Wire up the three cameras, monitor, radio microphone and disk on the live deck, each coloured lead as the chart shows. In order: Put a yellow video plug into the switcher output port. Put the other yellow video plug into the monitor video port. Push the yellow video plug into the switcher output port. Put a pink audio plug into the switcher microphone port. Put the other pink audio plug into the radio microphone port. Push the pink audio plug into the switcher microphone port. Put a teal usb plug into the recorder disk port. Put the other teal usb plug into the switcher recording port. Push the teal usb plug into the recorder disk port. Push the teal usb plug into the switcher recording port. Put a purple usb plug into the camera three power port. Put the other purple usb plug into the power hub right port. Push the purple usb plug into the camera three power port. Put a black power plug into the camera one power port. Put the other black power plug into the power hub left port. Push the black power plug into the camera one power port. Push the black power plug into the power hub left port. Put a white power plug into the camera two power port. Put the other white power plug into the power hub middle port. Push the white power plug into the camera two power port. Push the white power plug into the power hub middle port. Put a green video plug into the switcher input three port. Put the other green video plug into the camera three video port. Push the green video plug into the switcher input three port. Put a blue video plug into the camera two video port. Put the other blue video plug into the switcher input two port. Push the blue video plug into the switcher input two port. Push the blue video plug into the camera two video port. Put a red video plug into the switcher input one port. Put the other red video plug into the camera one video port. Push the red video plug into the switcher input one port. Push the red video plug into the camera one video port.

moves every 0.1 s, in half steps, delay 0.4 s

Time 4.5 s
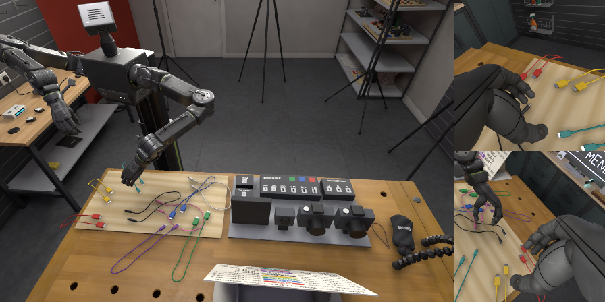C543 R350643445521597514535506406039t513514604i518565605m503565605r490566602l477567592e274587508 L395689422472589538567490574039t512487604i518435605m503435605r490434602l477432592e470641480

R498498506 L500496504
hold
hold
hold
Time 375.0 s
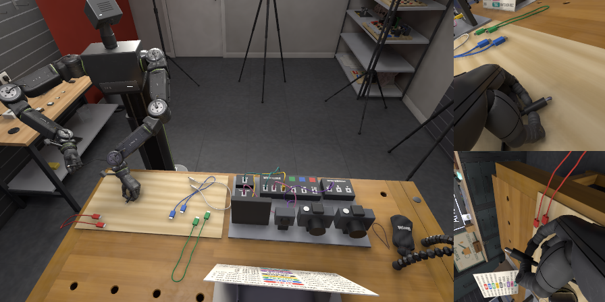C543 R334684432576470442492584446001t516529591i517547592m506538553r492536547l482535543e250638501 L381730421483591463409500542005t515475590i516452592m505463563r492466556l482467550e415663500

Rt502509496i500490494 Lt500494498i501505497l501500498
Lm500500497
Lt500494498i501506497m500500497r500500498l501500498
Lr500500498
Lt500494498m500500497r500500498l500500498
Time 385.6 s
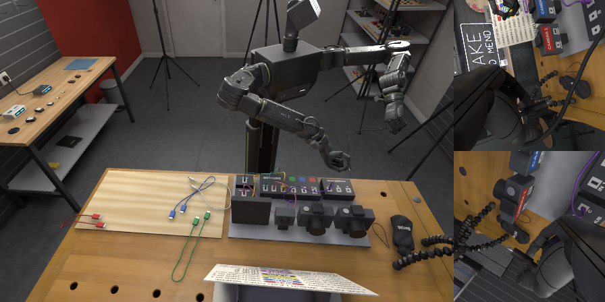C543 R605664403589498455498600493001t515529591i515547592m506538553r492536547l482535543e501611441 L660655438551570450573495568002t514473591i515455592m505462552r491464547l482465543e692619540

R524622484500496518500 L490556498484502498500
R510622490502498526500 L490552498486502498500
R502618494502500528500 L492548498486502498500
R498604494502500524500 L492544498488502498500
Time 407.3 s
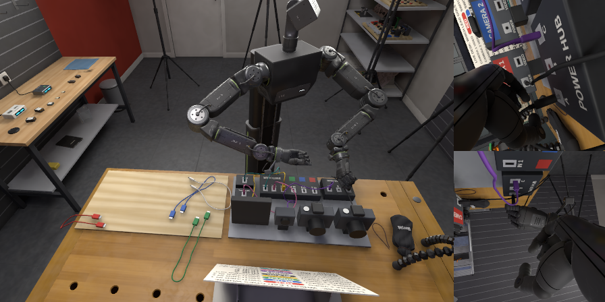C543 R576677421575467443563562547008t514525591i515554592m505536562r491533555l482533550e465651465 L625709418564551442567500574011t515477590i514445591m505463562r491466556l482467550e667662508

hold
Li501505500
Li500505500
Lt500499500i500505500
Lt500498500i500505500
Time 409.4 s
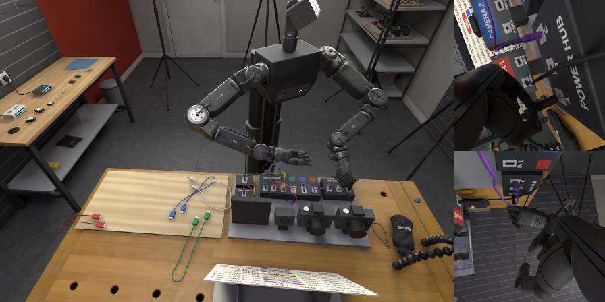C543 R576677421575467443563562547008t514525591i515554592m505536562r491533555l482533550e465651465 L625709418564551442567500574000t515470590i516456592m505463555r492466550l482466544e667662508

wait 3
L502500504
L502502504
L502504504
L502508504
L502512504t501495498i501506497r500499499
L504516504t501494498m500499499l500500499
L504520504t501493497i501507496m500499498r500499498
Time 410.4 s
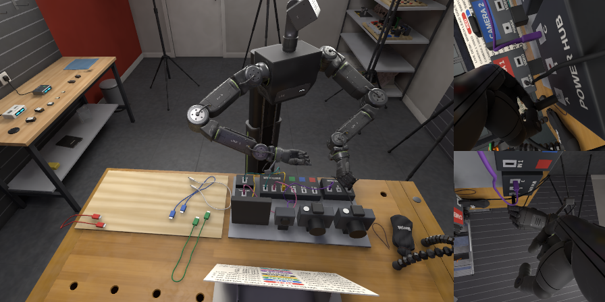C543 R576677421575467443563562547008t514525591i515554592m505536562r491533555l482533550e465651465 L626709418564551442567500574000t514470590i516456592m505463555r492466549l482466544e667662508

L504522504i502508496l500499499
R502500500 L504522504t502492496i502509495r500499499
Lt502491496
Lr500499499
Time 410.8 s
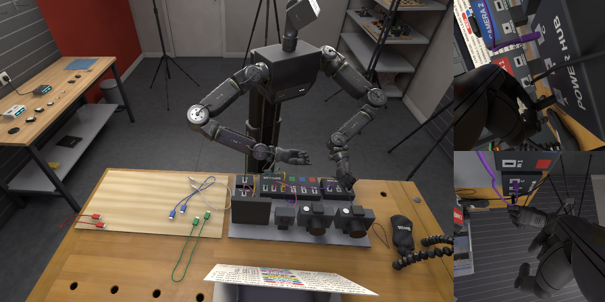C543 R576677421575467443563562547008t514525591i515554592m505536562r491533555l482533550e465651465 L626709418564550441567501574000t514469590i516456592m505462554r492465549l482466544e667662508

hold
hold
L500518506
L498516508
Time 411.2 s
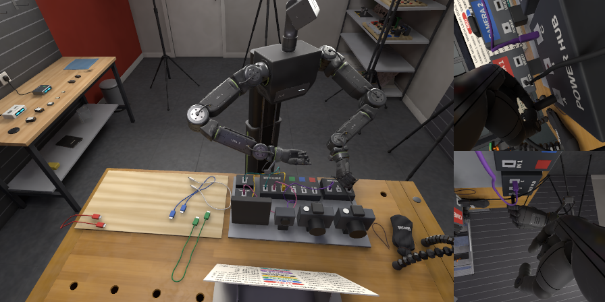C543 R576677421575467443563562547008t514525591i515554592m505536562r491533555l482533550e465651465 L626709418564550441567501574000t514469590i516456592m505462553r492464547l482465543e667663508

L496518508
L498522506
hold
hold
hold
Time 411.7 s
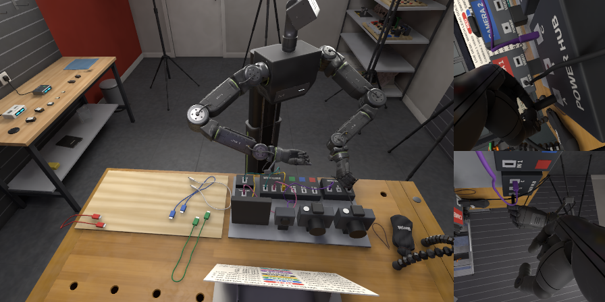C543 R576677421575467443563562547008t514525591i515554592m505536562r491533555l482533550e465651465 L626709418564550441567501574000t514469590i516456592m505462553r492464547l482465543e667663508

hold
L502506504t502492496
L502498506t501495497i501505496m500500501r500501501l500500501
Lt501502499i500497499m500500504r500502505l500501503
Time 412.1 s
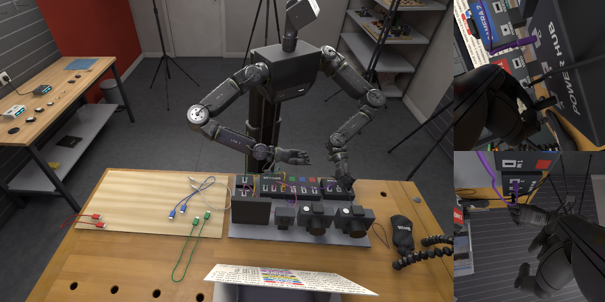C543 R576677421575467443563562547008t514525591i515554592m505536562r491533555l482533550e465651465 L625710418564550441567501574000t514469590i516455592m505462553r492464547l482465543e666663508

Lt501506501i499491500m500502507r500503506l500502504
L500496504t501507501i499490500m500501507r500501506l501502505
L500496504500500500500t500506501i499491501
Lt500503500i500497500m500500503r500500502l501501502
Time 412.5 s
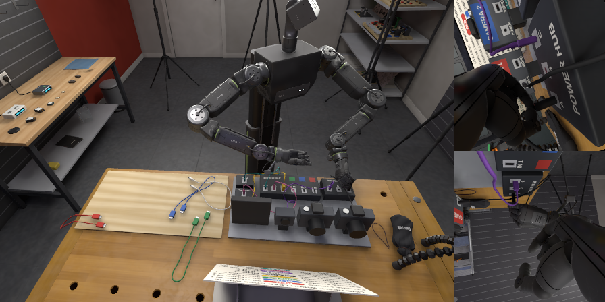C543 R576677421575467443563562547008t514525591i515554592m505536562r491533555l482533550e465651465 L625710419563551442567500574000t514469590i516455591m505462554r492465548l481465544e667663508

Lt500501500r500500502l500500501
Li500501500r500500501l500500501
hold
Lt500495500i500505500
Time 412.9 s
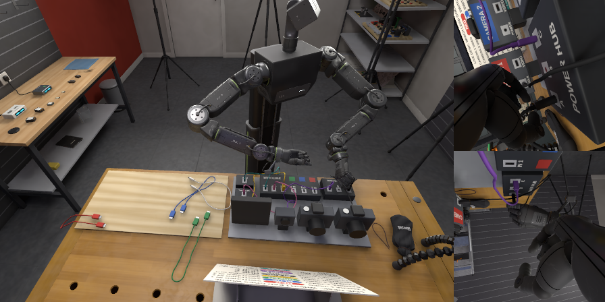C543 R576677421575467443563562547008t514525591i515554592m505536562r491533555l482533550e465650465 L625710419563551442567500574010t515476590i515445592m505464562r492466555l482467549e667663508

L504498502
L506498500i501505500
Li501505500
Li501505500
Lt500498500i500505500
Lt500497500i499500500
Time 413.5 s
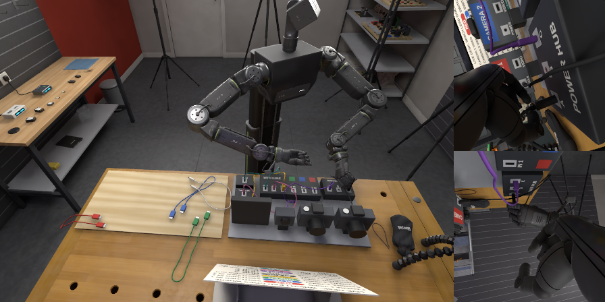C543 R576677421575467443563562547008t514525591i515554592m505536562r491533555l482533550e465650465 L625710419563551442567500574003t515472591i515449592m506464562r492466555l482467550e667663508

Lt500496500i500499500
Lt500499499i501503499
Lt500496497i501507497m500500498r500500498l500500499
Lt501493496i502510495m500500497l501500498
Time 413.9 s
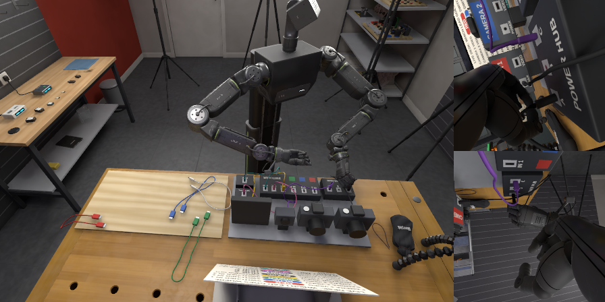C543 R576677421575467443563562547008t514525591i515554592m505536562r491533555l482533550e465650465 L625710418563551442567500574000t515470591i516454592m506464562r492466555l482467550e667663508

Lt501492496i502510495r500500497
Lm500500497l501500498
Lm500500497r500500498l500500498
Lt501493497i502508496r500500498l500500498
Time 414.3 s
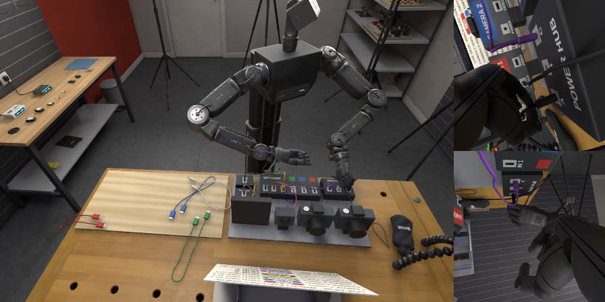C543 R576677421575467443563562547008t514525591i515554592m505536562r491533555l482533550e465650465 L626710418563551442567500574000t515469590i516454592m506464561r492466554l482467549e667663508

Lm500500497r500500498l500500498
Lt501493496r500500498
Lt501492496i500509495m500500497r500500498l500500498
Lt501491495i500509494r500500498l500499498
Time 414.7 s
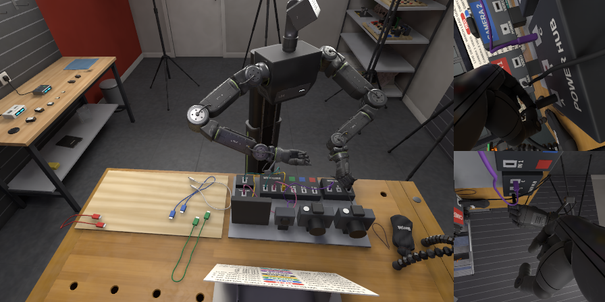C543 R576677421575467443563562547008t514525591i515554592m505536562r491533555l482533550e465651465 L625710418563551442567500574000t514469590i516455592m506464558r492466552l483467547e667663508

Lm500499498
L502500504r500499499
L502500504
L502502504
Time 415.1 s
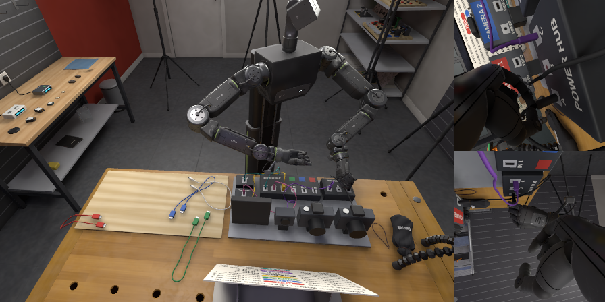C543 R576677421575467443563562547008t514525591i515554592m505536562r491533555l482533550e465651465 L625710418563551442567500574000t515469590i517455592m506464554r492466549l482467544e667663508

L502504504i502509495r499499499l500499499
hold
L502506502
L502510502e498498496
L502512502
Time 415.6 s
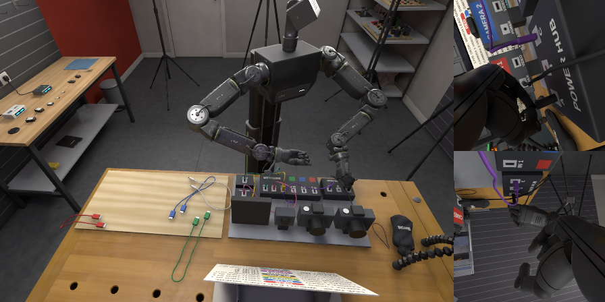C543 R576677421575467443563562547008t514525591i515554592m505536562r491533555l482533550e465651465 L625710418563551442567500574000t514469590i516455592m506463553r492465548l482466543e667663508

L504514502
hold
L504514502
hold
hold
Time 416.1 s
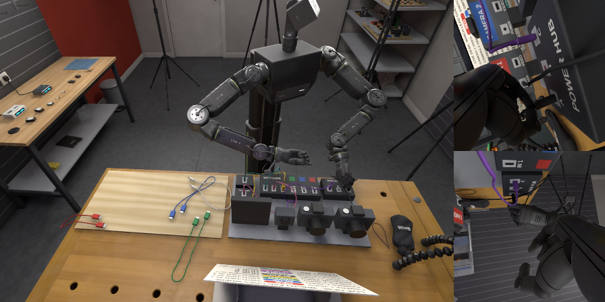C543 R576677421575467443563562547008t514525591i515554592m505536562r491533555l482533550e465651465 L625710418564551442567501574000t514469590i516455592m506463553r491465547l482465543e667663508

L504516502
L504520502
hold
hold
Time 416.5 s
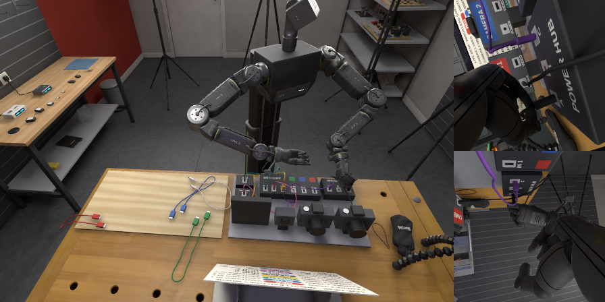C543 R576677421575467443563562547008t514525591i515554592m505536562r491533555l482533550e465651465 L625710418563551442567501574000t514468590i516455591m506463553r491465547l482465543e667663508

hold
L502508504t502492497r500499500
L502498506t501495498i501505498m500500502r500500501l500500501
L500496506t501502500i500497500m500500504r500501503l500501503
Lt501506500i499491500m500501508r500502506l501502506
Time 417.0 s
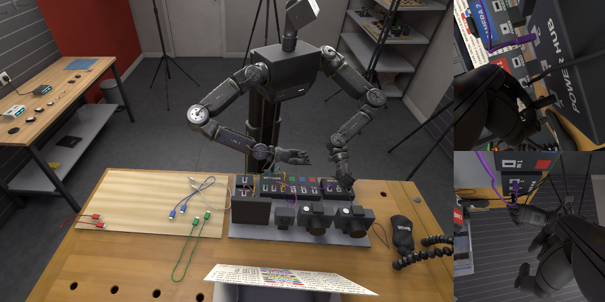C543 R576677421575467443563562547008t514525591i515554592m505536562r491533555l482533550e465651465 L625710418563550441567501574000t514468589i516455591m506463553r491465547l482465543e667663508

Lt501507501i499491500r500501504l500501504
Li499492501m500500505
Li500497500r500500502l500500501
Ll500500501
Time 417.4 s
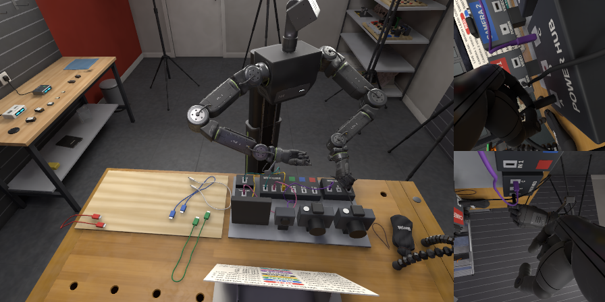C543 R576677421575467443563562547008t514525591i515554592m505536562r491533555l482533550e465651465 L625710418563551442567500574000t514470590i516453591m506463556r491465549l482466545e667662508

Li500501500l500500501
Lr500500502l500500501
R500498502t499494500i499506500 L498494508t499506500i499494500
R500496498t499489501i499510500 L490484516t498510500i498490500l501500501
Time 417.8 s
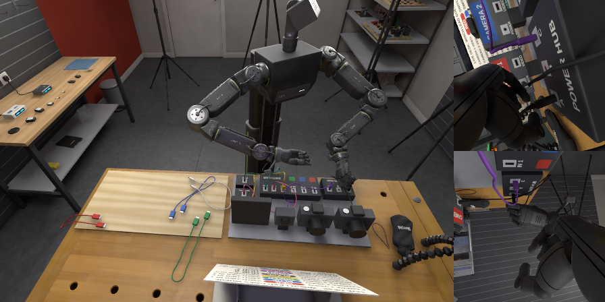C543 R576677421575467443563562547008t514525591i515554592m505536562r491533555l482533550e464651465 L625710419563551442567500574010t515476591i515445591m506463562r492466554l482467548e667662508

R498494496 L480468526t499509500
R498494492t499494500 L468450534
R498494492t500498499 L468428542500502500500
R498492490 L476404546500506502500e528454502
R498490488 L494390546502506510500e542440512
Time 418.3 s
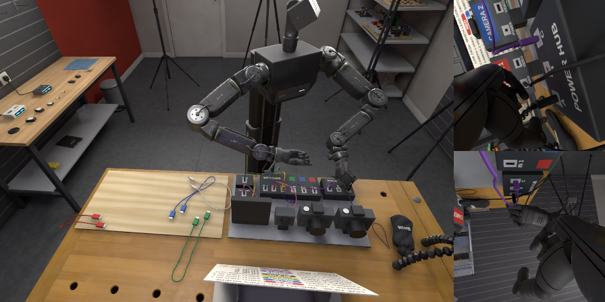C543 R576676420575467443563562547021t514516591i514563592m505536562r491533555l482533550e465650465 L624708420563551442567500574022t513484591i513437592m506463562r492466556l482467550e668662508

R498490486 L516388544508502522500
R498490486 L534406538516492538500
R496490484 L548434532522482550500
R496488484 L554456528528472560500
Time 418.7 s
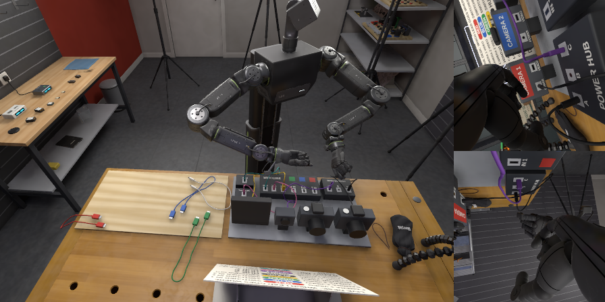C543 R575676419575467443563562547023t513514591i514564592m505536563r491533555l482533550e465649465 L620698425562551441569501573025t514486591i513436592m506463562r492466556l482467550e669659508

R496488482 L558470526530468564500
R496488482 L558474526529464566500
R496488484 L560476526530464564500
R496490486 L560476528530464564500
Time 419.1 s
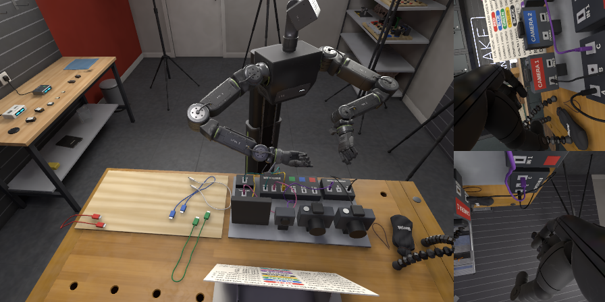C543 R575674416575467443563562547023t514514590i514564592m505536563r491533555l482533550e465648464 L625684432551570450563509577025t514486591i513436592m506463562r492466556l482467550e679649515

R496490486 L560476528532464564500
R496492488 L562478528532466564500e528476550
R496492488 L562478528534466562500
R498492490 L558480526532470558500
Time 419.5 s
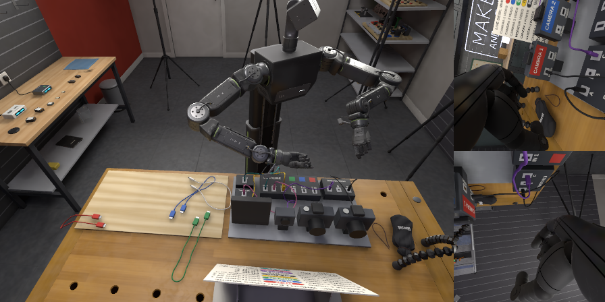C543 R574672412575467443563562547023t514514590i514564592m505536563r491533555l482533550e465646463 L634681436529591471542515590025t514486591i513436592m506463562r492466556l482467550e684646523

R498492490 L550482522528476550500
R498494494 L536488516520482538500
L522492510512490522500
hold
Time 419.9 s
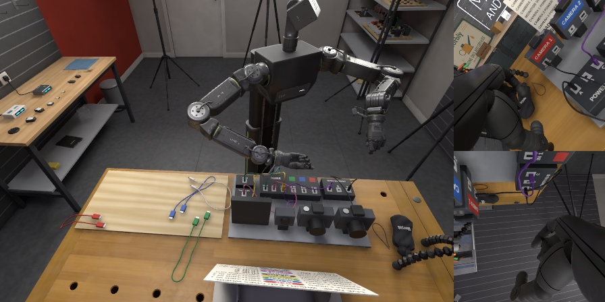C543 R573671410575467443563562547023t514514590i514564592m505536563r491533555l482533550e466645462 L642678441499600491520509598025t514486591i513435592m506463562r492466556l482467550e689643531

hold
hold
R500498502
hold
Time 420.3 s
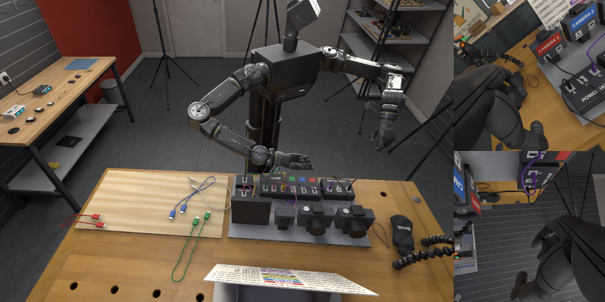C543 R573671409575467443563562547023t514514590i514564592m505536563r491533555l482533550e466645462 L646677443483599499512503599025t514486591i513436592m506463562r492466556l482467550e690642534

hold
hold
L498500502
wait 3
L500500504
B498496497
B495488492
L496498502 B492479486
B489471480
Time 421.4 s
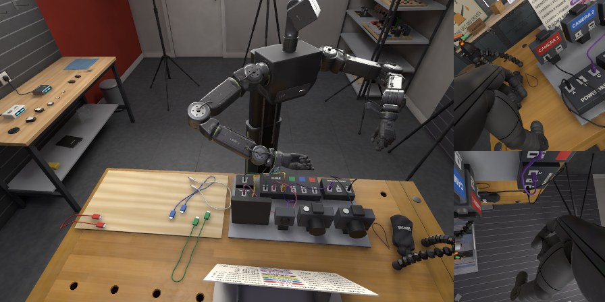C543 R573671409575467443563562547023t514514590i514564592m505536563r491533555l482533550e466645462 L646677443483599499512503599025t514486591i513436592m506463562r492466556l482467550e690642534

B485463474
B481455469
B478448465
B476443461
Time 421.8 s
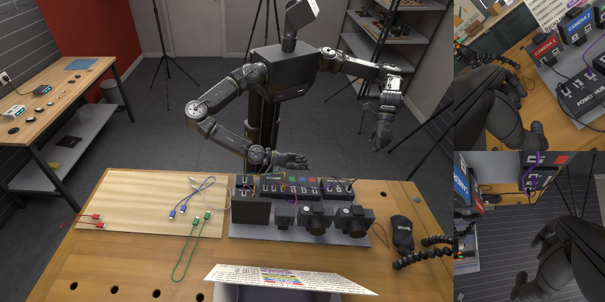C543 R565670409574468441564562545023t514514590i514564592m505536563r491533555l482533550e455645465 L638677441483598500514503599025t514486591i513436592m506463562r492466556l482467550e681642529

B474439457
B472436455
B471433453
B470432452
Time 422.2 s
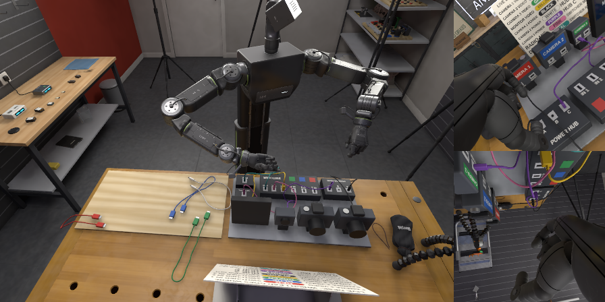C543 R530671408568468434568562540023t514514590i514564592m505536563r491533555l482533550e425645475 L607677434483599501523503597025t514486591i513436592m506463562r492466556l482467550e657642518

B471432452
B471433454
B472435455
B474439458
